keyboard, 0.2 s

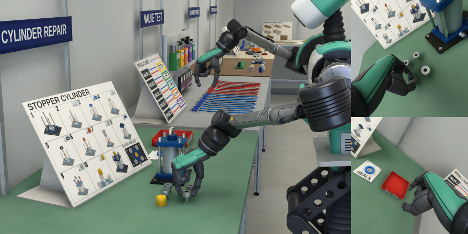R 113 294 1867, 0 100 0, -98 0 21, 23, tips 15 20 124, 15 73 125, 6 44 75, -10 40 66, -22 39 60. L 31 498 1310, 0 100 0, 98 0 -20, 10, tips 15 -29 124, 16 -63 126, 7 -45 63, -11 -43 56, -22 -41 51. Base. Camera 525, 0 22 98, 100 0 0

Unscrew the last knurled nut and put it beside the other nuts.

R> x1 L> thumb -2 12 3 index -1 -12 3
